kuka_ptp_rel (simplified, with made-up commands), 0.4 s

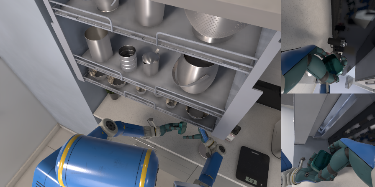R joints 18 14 18 49 118 -86 -64, 554 -199 168, 5 99 -16, 73 7 68, 96, tips 15 -10 123, 21 104 125, 4 104 125. L joints 57 9 -110 47 -108 -48 -26, 562 -171 159, -2 -86 50, -65 39 65, 75, tips 15 -3 125, 20 -93 126, 4 -94 125. Torso joints 861. Base. Camera 15 -115 1264, 54 19 -82, 27 -96 -4

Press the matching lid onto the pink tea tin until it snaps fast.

R: PTP_REL {A1 0.66, A2 -0.82, A3 -0.26, A4 -1.08, A5 -0.46, A6 0.46, A7 -1.02}
L: PTP_REL {A1 0.00, A2 -0.03, A3 -0.03, A4 -0.09, A5 -0.02, A6 -0.04, A7 0.09}
L: GRIP(60.2)
